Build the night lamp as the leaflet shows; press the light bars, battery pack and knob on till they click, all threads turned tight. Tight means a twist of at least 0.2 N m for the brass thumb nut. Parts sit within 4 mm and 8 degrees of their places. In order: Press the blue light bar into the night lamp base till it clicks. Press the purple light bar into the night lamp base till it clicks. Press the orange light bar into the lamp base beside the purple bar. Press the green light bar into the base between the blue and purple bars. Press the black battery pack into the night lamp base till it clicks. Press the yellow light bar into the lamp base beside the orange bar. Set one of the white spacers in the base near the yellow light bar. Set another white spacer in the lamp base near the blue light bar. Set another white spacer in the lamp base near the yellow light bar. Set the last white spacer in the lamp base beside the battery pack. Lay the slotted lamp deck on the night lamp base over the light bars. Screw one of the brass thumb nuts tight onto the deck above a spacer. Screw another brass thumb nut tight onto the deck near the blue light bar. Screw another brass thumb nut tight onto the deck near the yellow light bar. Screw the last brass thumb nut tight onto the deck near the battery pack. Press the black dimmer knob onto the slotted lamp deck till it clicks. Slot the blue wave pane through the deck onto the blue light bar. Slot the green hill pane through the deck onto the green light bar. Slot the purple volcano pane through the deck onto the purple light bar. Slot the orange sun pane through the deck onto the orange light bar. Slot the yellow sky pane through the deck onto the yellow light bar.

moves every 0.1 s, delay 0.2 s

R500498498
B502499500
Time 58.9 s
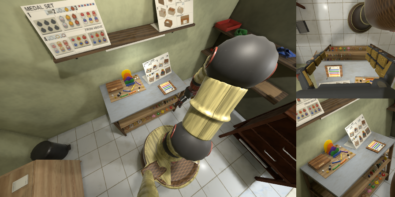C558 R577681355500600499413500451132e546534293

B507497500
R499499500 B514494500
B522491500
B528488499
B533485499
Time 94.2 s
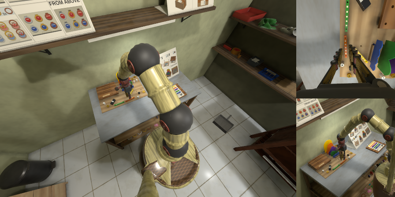C558 R455698381500600500448500586021e497553322

hold
R500507498
R500516497
R500519497500501500500
R500516499
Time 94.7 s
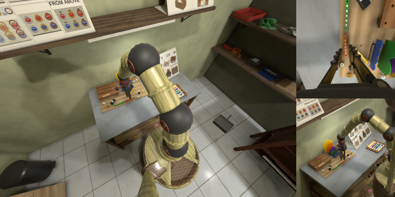C558 R455701381500600500448500586021e496555324

R502511499
R502507500
hold
R501500499
R501499499500500500479
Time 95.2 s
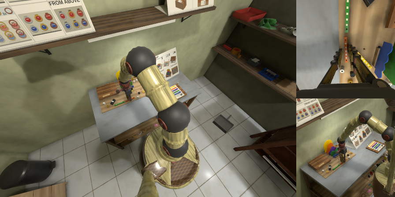C558 R455708381500600500449500586021e494558326

hold
hold
hold
hold
hold
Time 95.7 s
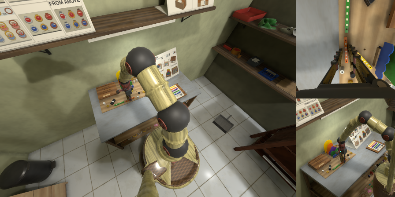C558 R455708381500600500449500586017e494558326

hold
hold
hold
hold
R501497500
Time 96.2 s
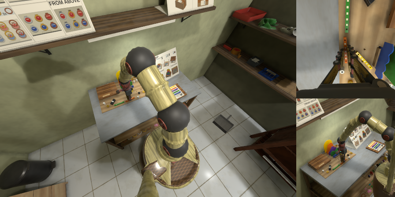C558 R455708381500600500449500586009e494558326

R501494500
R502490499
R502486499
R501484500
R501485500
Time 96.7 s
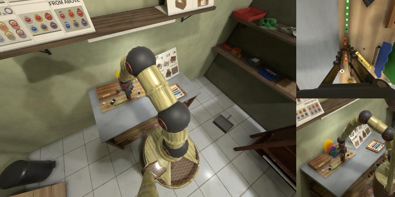C558 R455707381500600500449500586009e495557325

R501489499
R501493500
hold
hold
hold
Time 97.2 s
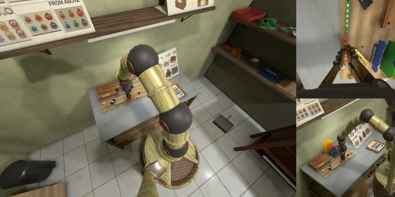C558 R455701381500600500449500586010e496554323

R504487500
R510475502
R525469507
R542472511
R553479515
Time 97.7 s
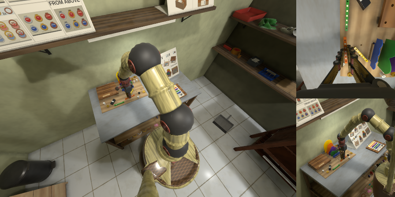C558 R458694382500600500449500586009e502549320

R559487517
R561495517
R562498517
R562499517
R562499517
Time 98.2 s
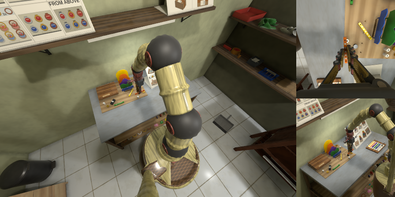C558 R483687390499600500449500586009e513545319

R562499517501501499500
R562499518
R562499517
R561499517
R561500517
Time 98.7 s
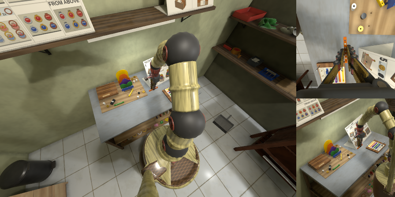C558 R516687399499600500450499587009e527545323

R561501517
R560505517
R557512516
R546520512500501498500
R532524508
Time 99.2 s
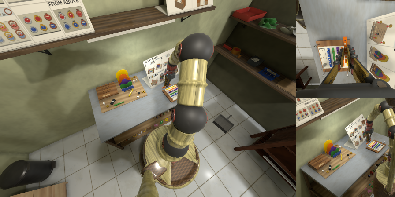C558 R551689410498600500450499587009e544551332

R517522504
R506517501
R501511499
R499507498
R499503499
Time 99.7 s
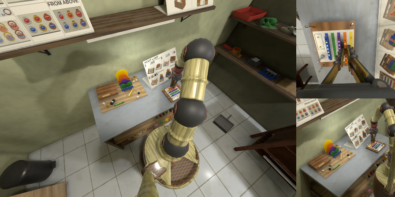C558 R563700413500600500451500587009e548558338

hold
hold
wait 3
R499498498
R498498498
hold
